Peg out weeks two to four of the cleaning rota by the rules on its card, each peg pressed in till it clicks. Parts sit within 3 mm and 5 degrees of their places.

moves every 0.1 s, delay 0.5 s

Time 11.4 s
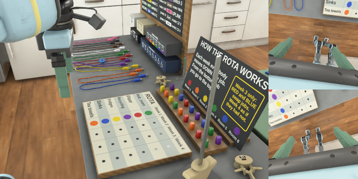C531 R461569376499600500515500401110e436526303 L424567463500600500515500401110e365515513

hold
B500501498
B501504492
B502509484
B503513476
B504517468
B505521461
B506524455
B506527449
B507530444
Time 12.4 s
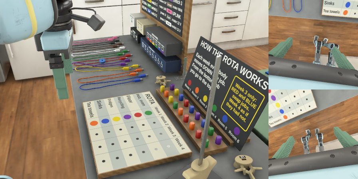C531 R460569374499600500512501401110e434526303 L427567462500600500511500401110e368515514

B508533439
B509535436
B510536433
B510536431
B510537430
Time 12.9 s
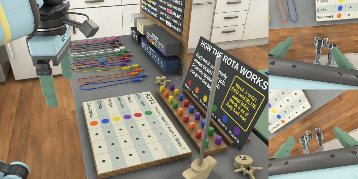C531 R459569366499600501495501400110e422526300 L440567459500600500495500400110e389515520

B510537430
B510537430
B509536433
B509534435
B508532439
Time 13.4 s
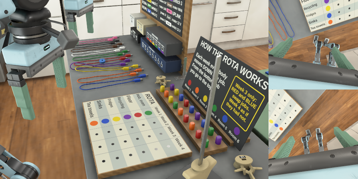C531 R454569356499600501470500404110e403526301 L459567451500600500470500405110e424515522

B508530444
B507528448
B506524454
B505521461
B504517468
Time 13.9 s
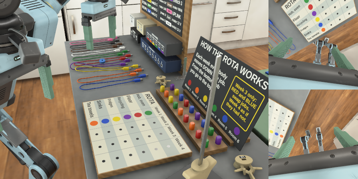C531 R447569347500600501447500415110e383526306 L476567437500600500447500415110e460515514

B503513475
B502509483
B501505491
hold
hold
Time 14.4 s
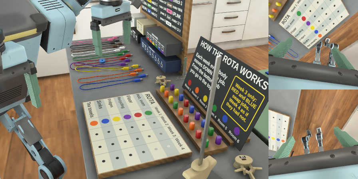C531 R440569341500600501433500426110e370526313 L485567425500600500433500426110e485515503

hold
hold
hold
L503504503500500500460
L506508506500500500460
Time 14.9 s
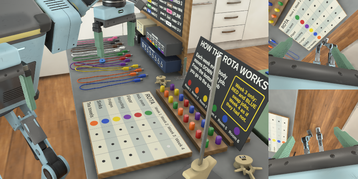C531 R439569340500600501430500429110e366526316 L487567422500600500430500429110e492515499

L511513511500499500460
L515517515500496500460
L520523520500490500460
L524528524500484500464
L527532528500480500500
L530535531500478500500
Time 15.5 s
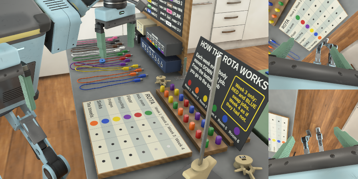C531 R439569340500600501430500429110e366526316 L488569423500600500430500429095e492516500

L531537532501477500500
L531537532501476500500
L531537532500476499500
L531536532500477499500
L532537532501477500500
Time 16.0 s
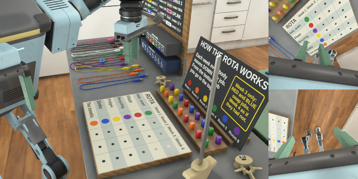C531 R439569340500600501430500429110e366526316 L500582434500600500447500415030e494528512

L531537531501477500500
L527533528500479499500
L524527524500482499500
L519521519501487499500
L514515514501492500500
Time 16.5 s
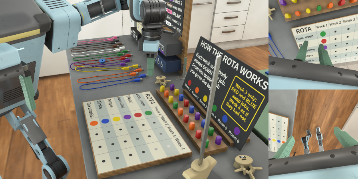C531 R439569340500600501430500429110e366526316 L517602451500600499489499401030e494549525

L508509508
L505505504500499499500
hold
hold
hold
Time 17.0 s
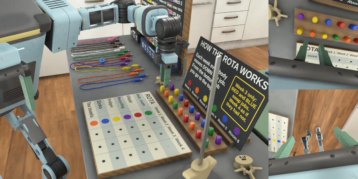C531 R439569340500600501430500429110e366526316 L531618465500600500524500403030e491564531

hold
L499511499
L499521498
L499519498
L500513499
L500514500
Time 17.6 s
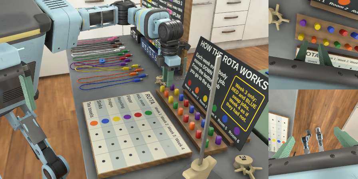C531 R439569340500600501430500429110e366526316 L534621467501600500528500404030e490566531

L500516500
L500514500
L500508500
L500504500
hold
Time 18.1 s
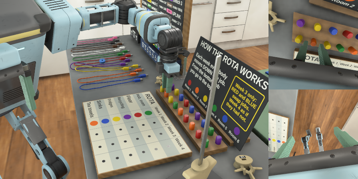C531 R439569340500600501430500429110e366526316 L534629466501600500527500404030e491564530

hold
L500500500500500500470
hold
hold
hold
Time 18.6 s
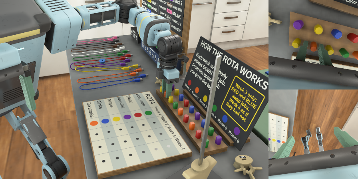C531 R439569340500600501430500429110e366526316 L534635466501600500527500404030e492562529

L500499500
L500495500
L500489499
L499481498
L498474495
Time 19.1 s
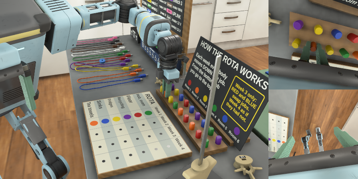C531 R439569340500600501430500429110e366526316 L534635466501600500527500404017e492562529

L495470486e506485494
L492468475e510473487
L487475463e514460476
L484484453
L482492448
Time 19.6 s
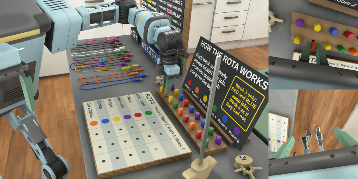C531 R439569340500600501430500429110e366526316 L533628466501600500527500404017e491563530

L481498448
L483500453
L485500459
L489500467
L493500477
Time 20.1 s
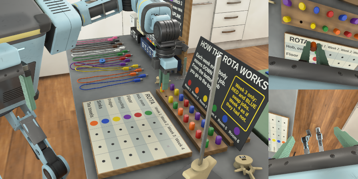C531 R439569340500600501430500429110e366527316 L527616448501600501527501404017e497546519

L496500486
L498500492
hold
hold
hold
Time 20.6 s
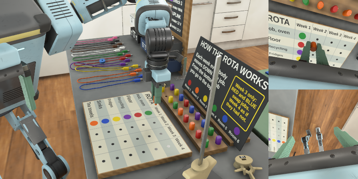C531 R439569340500600501430500429110e366526316 L518616426500600501527501404017e502533497

hold
L500508499
L500516497
L500520497
L500519498
L500518499
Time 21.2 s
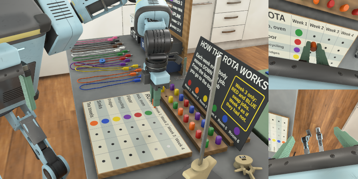C531 R439569340500600501430500429110e366526316 L517616423500600500527500404017e503532493

L500517500
L500516500
L500515500
L500513500
L500513500
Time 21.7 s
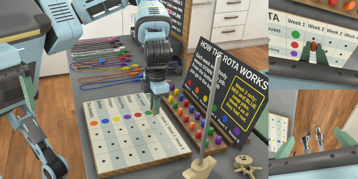C531 R439569340500600501430500429110e366526316 L517624422500600500527500404017e504534490

L499514501
L499515501
L499515501
hold
L499505501
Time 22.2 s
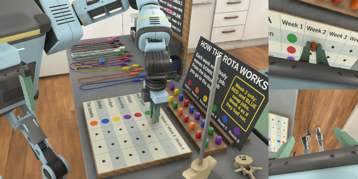C531 R439569340500600501430500429110e366526316 L517632421500600500527500404017e506537487

L499500501
L499499501
hold
hold
hold
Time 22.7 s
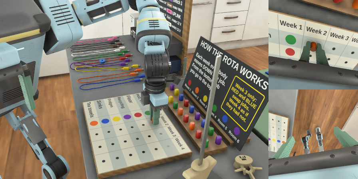C531 R438569340500600501430500429110e366526316 L517634421501600500527500404017e506538486

L499499500500500501514
Le501504502
hold
hold
L500499500
L500495500
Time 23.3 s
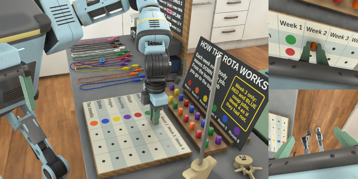C531 R439569340500600501430500429110e366526316 L517634421501600500527500404017e506538486

L501490501
L502484502
L505480505
L513481514
L522485524
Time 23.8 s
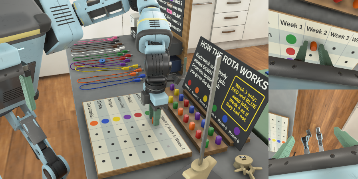C531 R439569340500600501430500429110e366526316 L517634422500600500527500404031e506539487

L529491532
L531497535
L529501532
L525503527
L520505521
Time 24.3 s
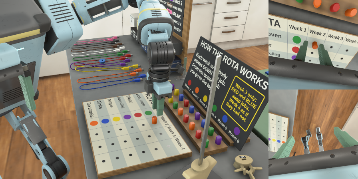C531 R439569340500600501430501429110e366526316 L521625426500600500527500404031e505536492

L514506515
L508505509
L504503504
L501502501
hold
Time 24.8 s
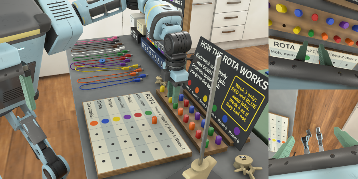C531 R439569340500600501430500429110e366526316 L536624442500600499527499404031e502541505

hold
L500500500
L500501500
L500507500
L499513499
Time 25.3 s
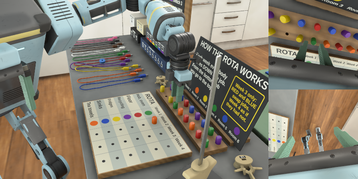C531 R439569340500600501430500429110e366526316 L540626445500600500527500404031e502543507

L499517499
L500518500
L500514500
L500508500
L500504500
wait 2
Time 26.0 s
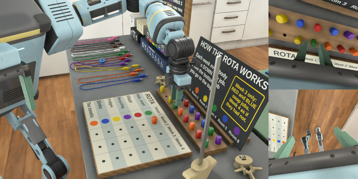C531 R439569340500600501430500429110e366526316 L539631445500600500527500404031e503544506

hold
L500500500500500500470
hold
hold
hold
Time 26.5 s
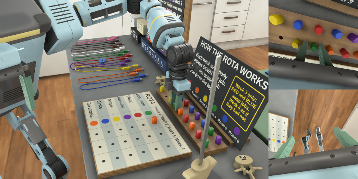C531 R439569340500600501430500429110e366526316 L539635445500600500527500404031e504545504

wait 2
L500496500
L500491500
L499483498
L496476496
L487472489
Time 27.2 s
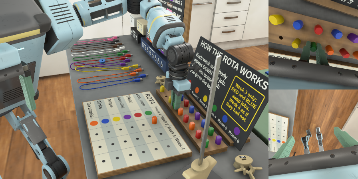C531 R439569340500600501430500429110e366526316 L539635445500600500527500404017e504545504

L475472479
L465479470
L457489463e503486480
L455498462
L459503465
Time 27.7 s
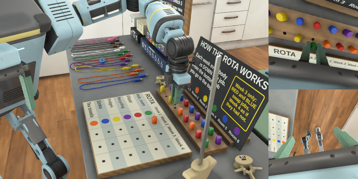C531 R439569340500600501430500429110e366526316 L538627444500600500527500404017e503543506

L467505472
L475507480
L484508487
L493507493
L497504497
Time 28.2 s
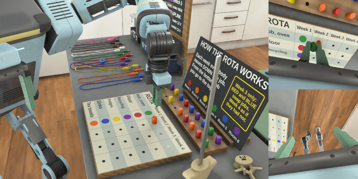C531 R439569340500600501430500429110e366526316 L517620427500600500527500404017e503535498

hold
hold
L501500500
hold
L500505500
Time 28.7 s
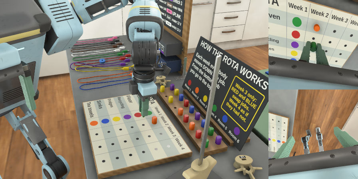C531 R439569340500600501430500429110e366526316 L507623419500600500527500404017e504532487

L500514500
L501519500
L501518500
L500514500
L500513500
L500513500
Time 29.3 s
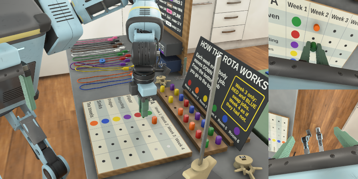C531 R439569340500600501430500429110e366526316 L507624419500600500527500404017e504532487

L501515500
L501515500
L501513500
L501508500
L501502500
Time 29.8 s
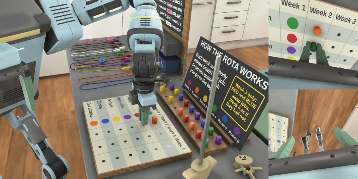C531 R439569340500600501430500429110e366526316 L507633419500600500527500404017e506536484

L501499500
hold
hold
L501499500500500499514
hold
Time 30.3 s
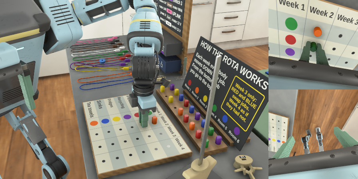C531 R438569340500600501430500429110e366526316 L507635419500600500527500404017e506537482

L500499500
hold
L499499500
L499495500
L501489500
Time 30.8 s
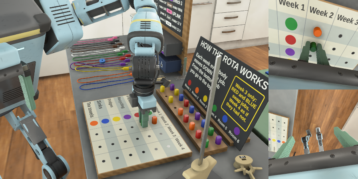C531 R439569340500600501430500429110e366526316 L507635419500600500527500404026e506536483

L505482503
L510479507
L521481515
L532486523500500501500
L541493529
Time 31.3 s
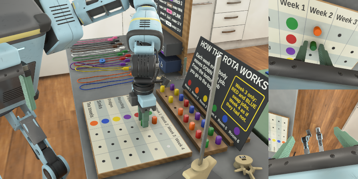C531 R439569340500600501430500429110e366526316 L507633419501600500527500404031e506536483

L546498533e498515526
L547500534e498516523
L546501534
L542503530
L536504525
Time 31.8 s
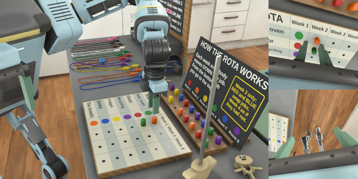C531 R439569340500600501430500429110e366526316 L518623426500600500527500404031e504534493

L527505519
L520505514
L512504508
L505504503
L502502501
